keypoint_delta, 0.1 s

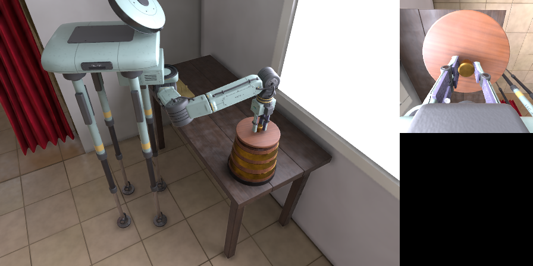R 263 830 921, 0 100 0, -87 0 -49, 31. Base. Camera 1103, 0 69 73, 100 -1 0

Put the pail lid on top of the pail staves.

R501500499494499496509499504 B500500500
